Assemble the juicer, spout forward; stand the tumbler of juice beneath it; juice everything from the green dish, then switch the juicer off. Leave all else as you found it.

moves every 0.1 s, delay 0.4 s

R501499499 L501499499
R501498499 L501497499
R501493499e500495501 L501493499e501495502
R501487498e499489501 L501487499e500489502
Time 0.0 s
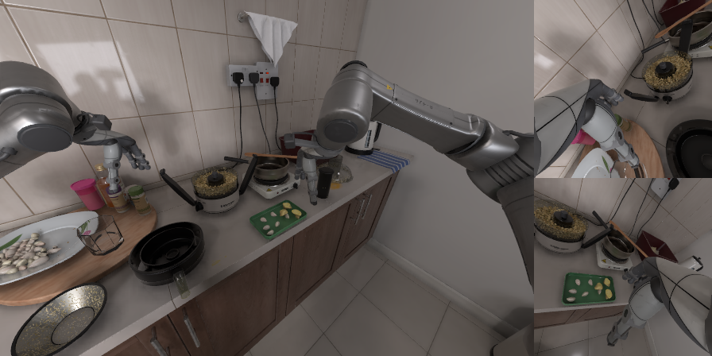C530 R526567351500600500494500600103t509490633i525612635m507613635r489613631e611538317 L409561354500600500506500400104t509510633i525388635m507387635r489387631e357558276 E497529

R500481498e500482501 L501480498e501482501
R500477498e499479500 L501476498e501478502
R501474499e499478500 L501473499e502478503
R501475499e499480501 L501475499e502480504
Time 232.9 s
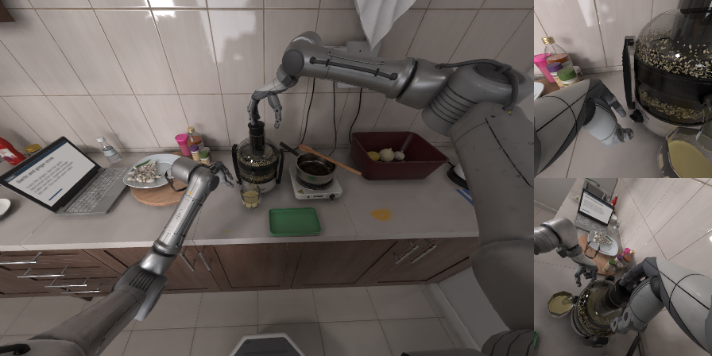C544 R498573393500600500411500546068t512509634i525593636m506593635r489593631e590531328 L461636386549587510520500402014t515471634i516428636m506453580r489456571e418634281 E497543

Rm500500501
R500502499
Ri499500499
hold
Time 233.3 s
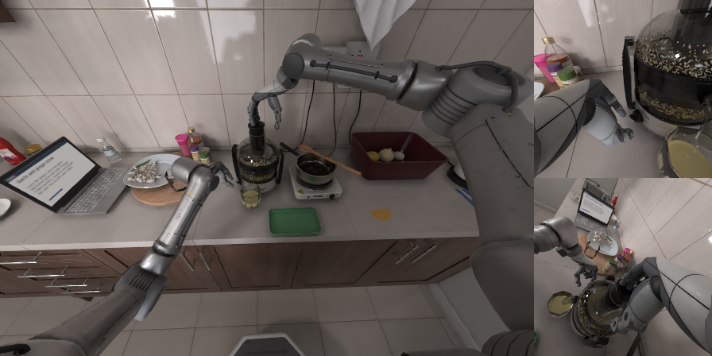C544 R498573393500600501411499546068t512509634i525593636m506593635r489593631e591532328 L461636386549587510520500402014t515471634i516428636m506453580r489456571e418634281 E497543

hold
Rm501500501
hold
Rm501500502
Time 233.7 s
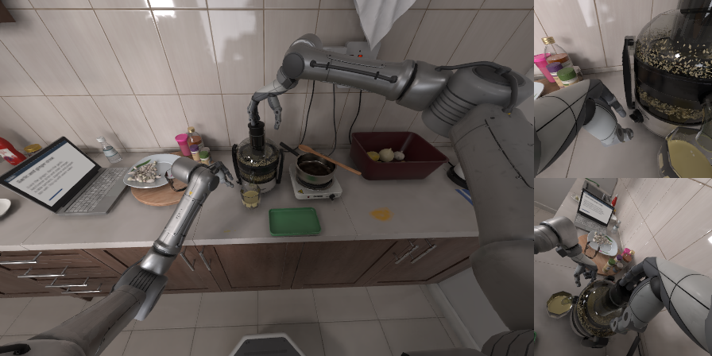C544 R498573393500600501411499546067t512509634i525592635m506593635r489593631e591532328 L461636386549587510520500402014t515471634i516428636m506453580r489456571e418634281 E497543

hold
R501503498
Rm500501501
hold
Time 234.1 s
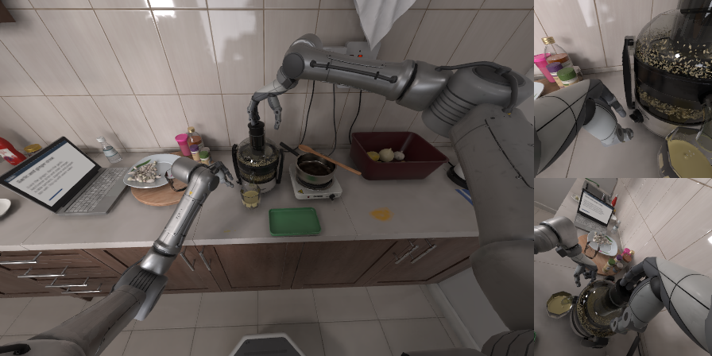C544 R498573393499600501411499546067t512509634i524593635m507592635r489593631e591532328 L461636386549587510520500402014t515471634i516428636m506453580r489456571e418634281 E497543

R500500499m499501501
R500495499
R500493499
Rm500500499
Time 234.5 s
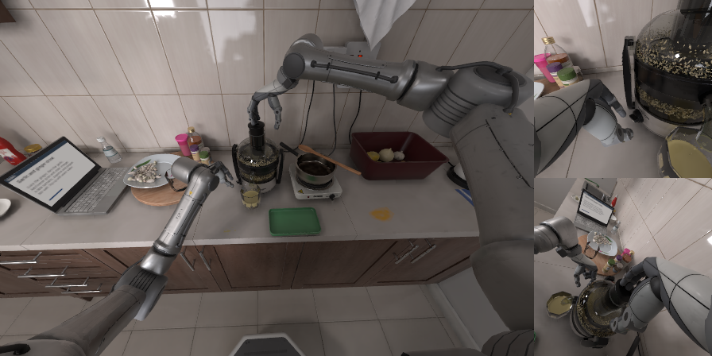C544 R498573393499600501411499546067t512509634i524593635m507592636r489593631e591532328 L461636386549587510520500402014t515471634i516428636m506453580r489456571e418634281 E497543

R500497498500500500500
R500499498
hold
hold
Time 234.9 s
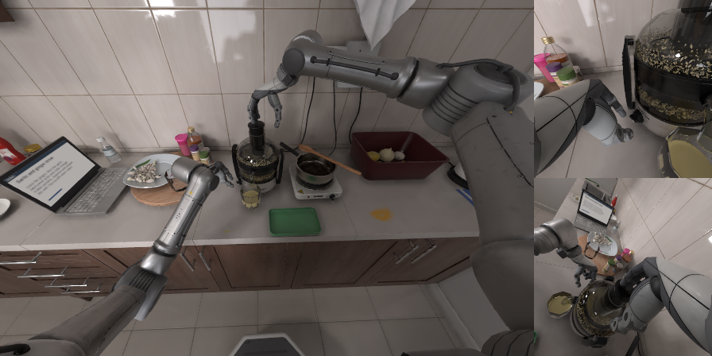C544 R498571393500600500411500546068t512509634i524593635m506593637r489593631e590531328 L461636386549587510520500402014t515471634i516428636m506453580r489456571e418634281 E497543

hold
hold
hold
hold
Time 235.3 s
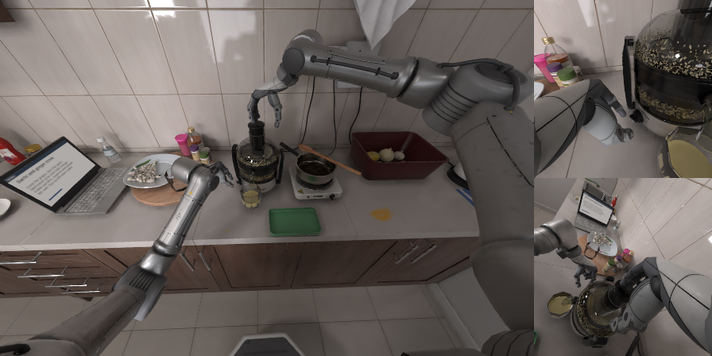C544 R498571393500600500411500546067t512509634i524593635m506593636r489593631e590531328 L461636386549587510520500402014t515471634i516428636m506453580r489456571e418634281 E497543

hold
hold
hold
hold
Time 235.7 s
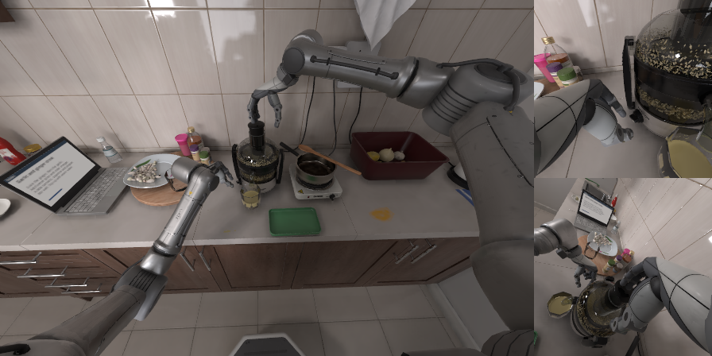C544 R498571393500600500411500546067t512509634i524593635m506593636r489593631e590531328 L461636386549587510520500402014t515471634i516428636m506453580r489456571e418634281 E497543

hold
R501501498
R501505498
R501507498499500500500
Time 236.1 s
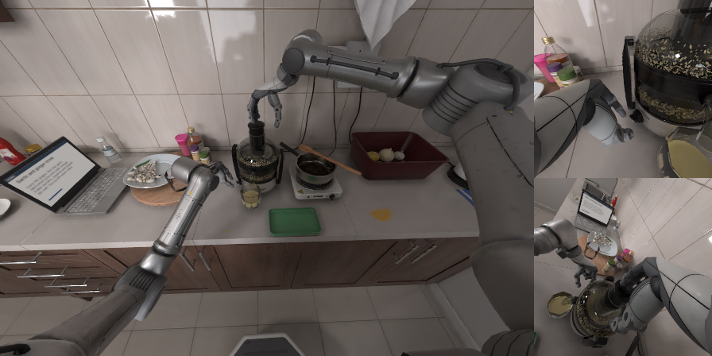C544 R498571393500600500411500546067t512509634i524593635m506593636r489593631e590531328 L461636386549587510520500402014t515471634i516428636m506453580r489456571e418634281 E497543

R501505498
R500504498
R500503499
hold
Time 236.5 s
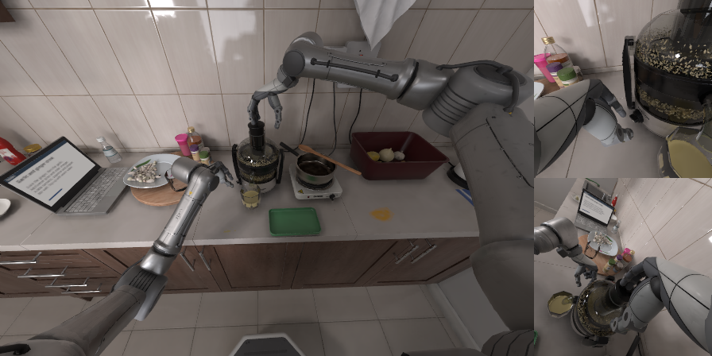C544 R498573392500600500411500546067t512509634i524593635m506593635r489593631e591532328 L461636386549587510520500402014t515471634i516428636m506453580r489456571e418634281 E497543

hold
hold
R501502498
R501501498m501500501
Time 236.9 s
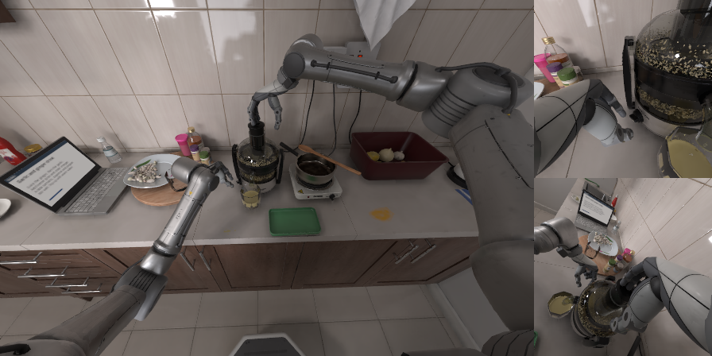C544 R498573393499600500411499546067t512509634i524593635m506593635r489593631e591532328 L461636386549587510520500402014t515471634i516428636m506453580r489456571e418634281 E497543

hold
hold
R500502499
Rm500501501
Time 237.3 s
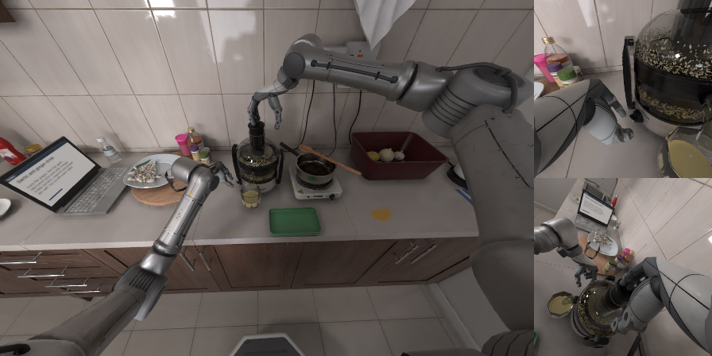C544 R498573393499600500411499546067t512509634i524593635m506593635r489593631e591532328 L461636386549587510520500402014t515471634i516428636m506453580r489456571e418634281 E497543

hold
hold
R501498499
R501494499
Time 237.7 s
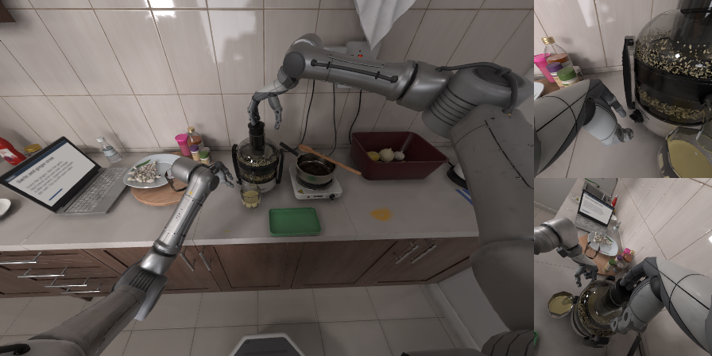C544 R498573393499600500411499546067t512509634i524593635m507592635r489593631e591532328 L461636386549587510520500402014t515471634i516428636m506453580r489456571e418634281 E497543

R500494499m499500501
Rm499499500
Rm500499499
hold
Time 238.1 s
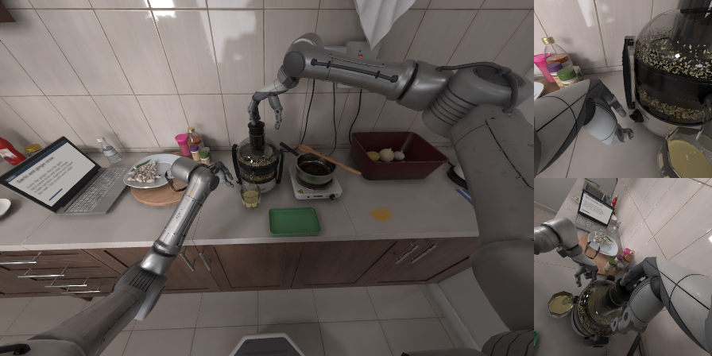C544 R499573393499600500411500546068t512509634i524593635m507593636r489593631e591532328 L461636386549587510520500402014t515471634i516428636m506453580r489456571e418634281 E497543

hold
hold
hold
hold
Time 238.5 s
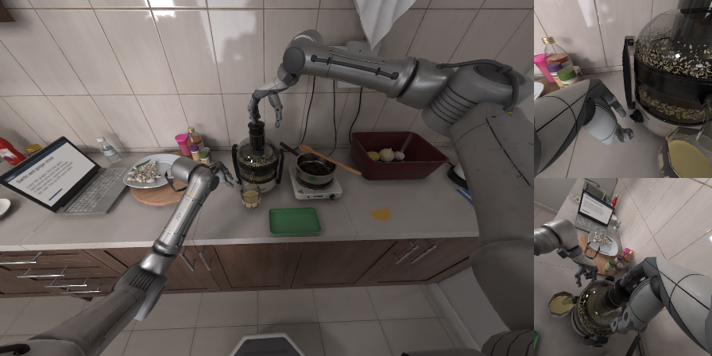C544 R499572393500600500411500546067t512509634i524593635m506592635r489593631e590531328 L461636386549587510520500402014t515471634i516428636m506453580r489456571e418634281 E497543

hold
hold
hold
hold
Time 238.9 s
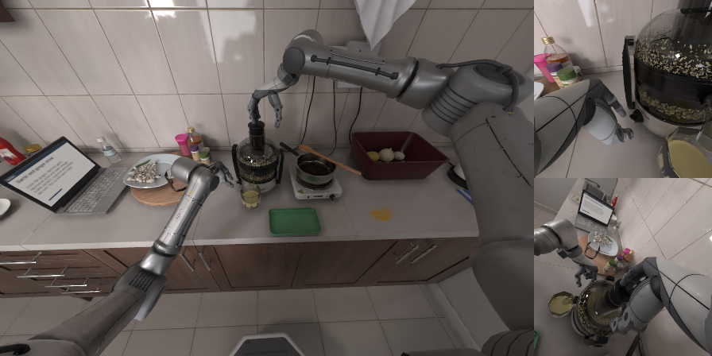C544 R499572393500600499411500546067t512509634i524593635m507592635r489593631e590531328 L461636386549587510520500402014t515471634i516428636m506453580r489456571e418634281 E497543

hold
hold
hold
R499502498
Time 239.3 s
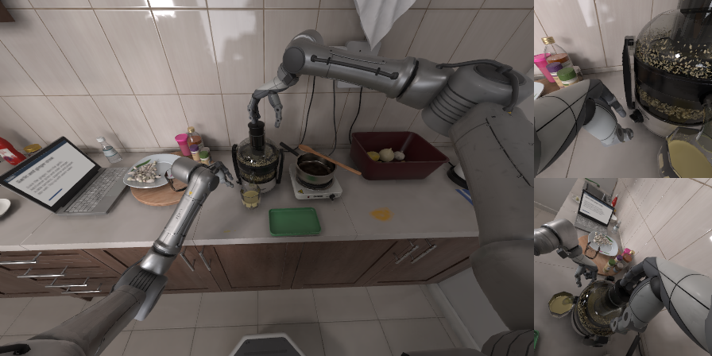C544 R499572393500600499411500546067t512509634i524593635m507592635r489593631e590531328 L461636386549587510520500402014t515471634i516428636m506453580r489456571e418634281 E497543

R498505498501500500500
R499506499
R500504499
R501504498
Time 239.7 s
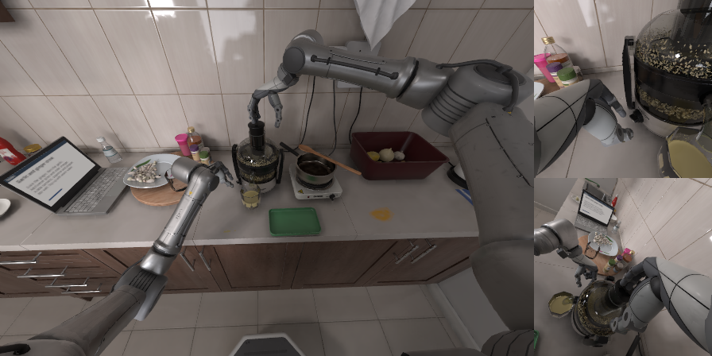C544 R499572393500600500411500546067t512509634i524593635m507592635r489593631e590531328 L461636386549587510520500402014t515471634i516428636m506453580r489456571e418634281 E497543

R501503499
Rm500501501
hold
hold
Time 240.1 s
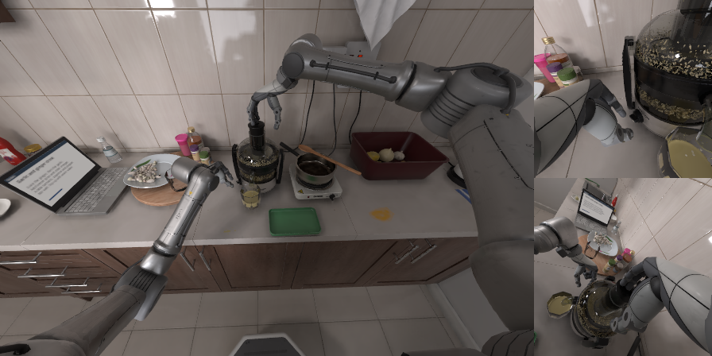C544 R498573393499600501411499546067t512509634i524593635m507592635r489593631e590532328 L461636386549587510520500402014t515471634i516428636m506453580r489456571e418634281 E497543

Rm499501502
hold
Rm500502502
hold
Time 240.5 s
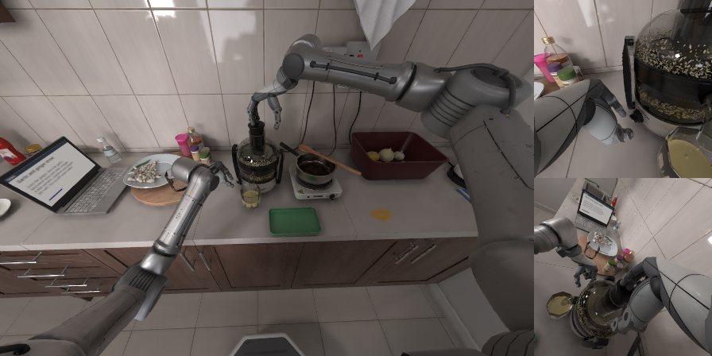C544 R498573393499600501411499546067t512509634i524593635m507592634r489593631e591533328 L461636386549587510520500402014t515471634i516428636m506453580r489456571e418634281 E497543

hold
hold
R500498499
R500494498
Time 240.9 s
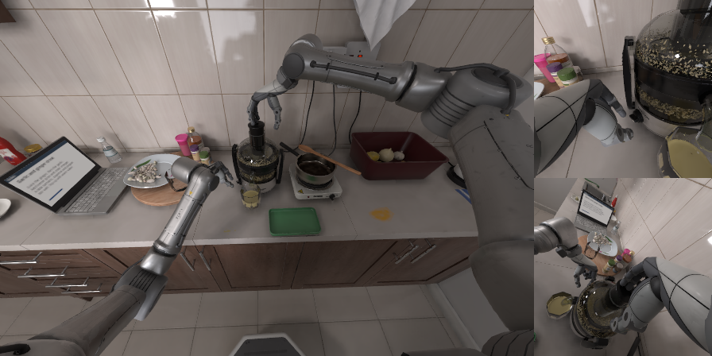C544 R498573393499600501411499546067t512509634i524593635m506592635r489593631e591533328 L461636387549587510520500402014t515471634i516428636m506453580r489456571e418634281 E497543

R500494498
Rm500499499
hold
hold
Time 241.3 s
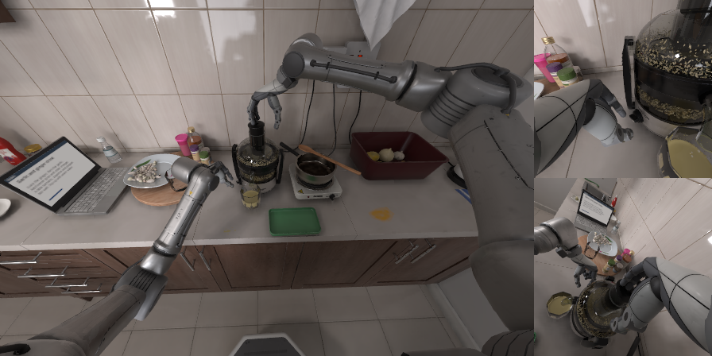C544 R498573393499600501411499546068t512509634i524593635m507594636r489593631e591532328 L461636386549587510520500402014t515471634i516428636m506453580r489456571e418634281 E497543

hold
hold
hold
hold
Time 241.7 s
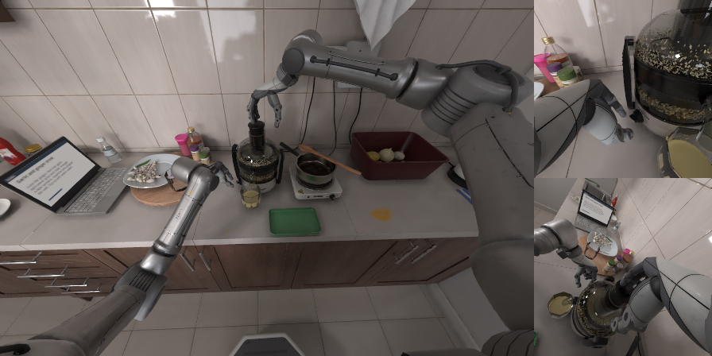C544 R498571392500600500411500546067t512509634i524593635m507593636r489593631e590532328 L461636386549587510520500402014t515471634i516428636m506453580r489456571e418634281 E497543

hold
hold
hold
hold
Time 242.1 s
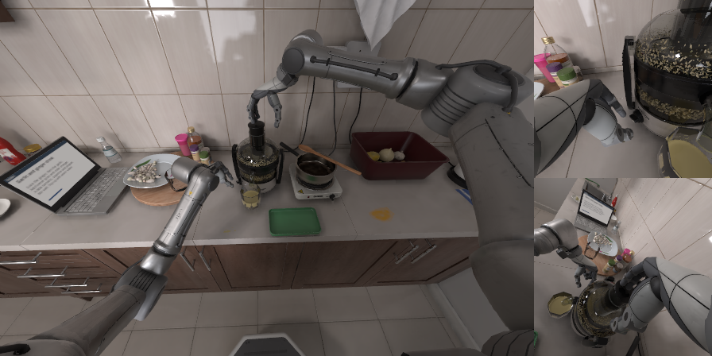C544 R498572392500600500411500546067t512509634i524593635m507593636r489593631e590532328 L461636386549587510520500402014t515471634i516428636m506453580r489456571e418634281 E497543

hold
hold
hold
R501502499
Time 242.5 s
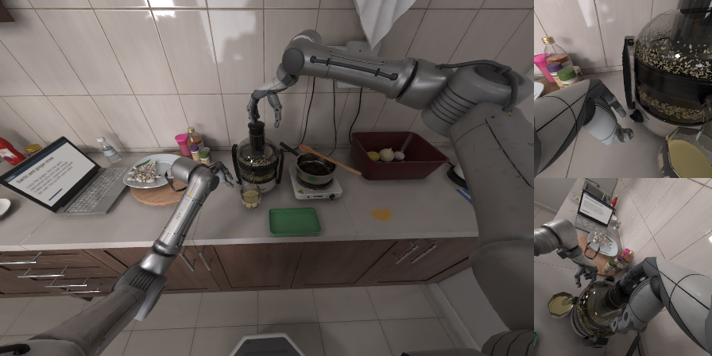C544 R498571392500600500411500546067t512509634i524593635m507593636r489593631e590532328 L461636386549587510520500402014t515471634i516428636m506453580r489456571e418634281 E497543

R501504499
R501504499
R501503499
R500503498
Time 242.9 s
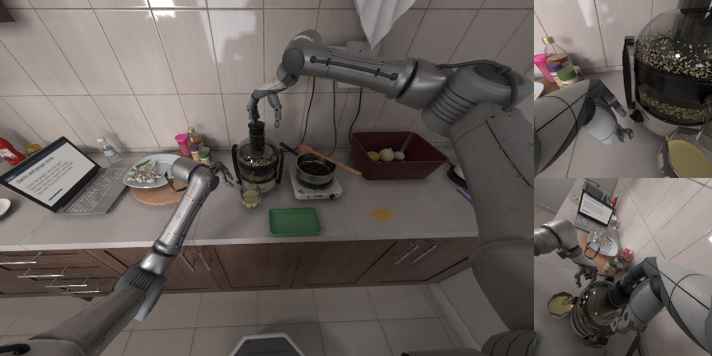C544 R498572392500600500411500546067t512509634i524593635m507593636r489593631e590532328 L461636386549587510520500402014t515471634i516428636m506453580r489456571e418634281 E497543

R500503498
hold
hold
hold
